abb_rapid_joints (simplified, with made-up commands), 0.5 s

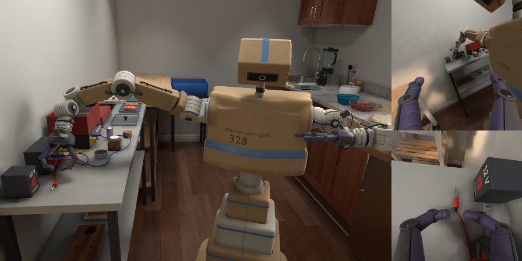R joints 141 52 123 53 68 32 -126, 412 -671 44, 58 16 -80, 36 -93 7, 22, tips 0 -20 130, 0 19 131. L joints 15 66 19 144 -37 37 172, 258 150 215, 7 -99 -7, -96 -5 -27, 126, tips 0 75 146, 0 -74 147. Torso joints 378. Base. Camera 1151 4 525, -92 -22 -34, -24 97 3
T_ROB_R: MoveAbsJ [140.7,51.6,123.1,53.3,68.5,32.3,-125.5], v10, fine, tool0;
T_ROB_R: g_MoveTo 22.2;
T_ROB_R: Set_thumb [0.0,-19.6,130.1];
T_ROB_R: Set_index [0.0,19.2,130.7];
T_ROB_L: MoveAbsJ [15.2,65.6,19.2,143.6,-37.0,37.1,171.8], v10, fine, tool0;
T_ROB_L: g_MoveTo 126.1;
T_ROB_L: Set_thumb [0.0,74.6,146.0];
T_ROB_L: Set_index [0.0,-74.1,146.5];
Set_torso [377.9];
Set_base [0.0,0.0,0.0];

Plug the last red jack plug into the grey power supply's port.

T_ROB_R: MoveAbsJ [137.9,55.0,128.3,47.6,68.5,35.7,-125.9], v50, fine, tool0;
T_ROB_R: g_MoveTo 22.3;
T_ROB_R: Set_thumb [0.0,-20.0,130.1];
T_ROB_R: Set_index [0.0,19.1,130.8];
T_ROB_L: MoveAbsJ [15.3,65.6,19.1,143.6,-37.0,37.1,171.8], v10, fine, tool0;
